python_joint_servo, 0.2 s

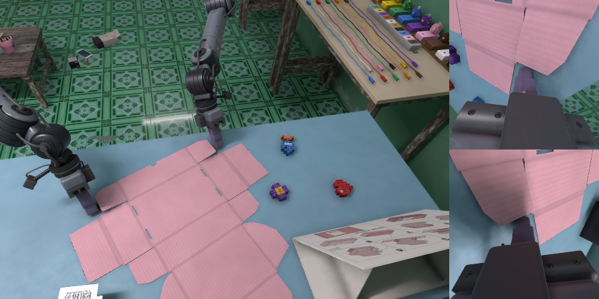R joints 22 36 -40 82 -32 -42 -24, 573 -266 16, 51 6 -86, 85 11 51, 0. L joints 13 22 -43 91 -1 -65 -37, 524 145 16, 51 6 -86, -85 -10 -52, 0. Torso joints 497. Base. Camera 1027 -154 748, -51 33 -79, 48 88 6
right.servo_j([0.383, 0.637, -0.693, 1.427, -0.559, -0.739, -0.412])
right.gripper.move(0.000)
left.servo_j([0.224, 0.379, -0.749, 1.582, -0.016, -1.140, -0.638])
left.gripper.move(0.000)
torso.move(0.497)
base.move(0.000, 0.000, 0.000)

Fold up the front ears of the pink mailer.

right.servo_j([0.387, 0.620, -0.703, 1.435, -0.552, -0.763, -0.408])
left.servo_j([0.248, 0.359, -0.775, 1.561, 0.000, -1.150, -0.636])
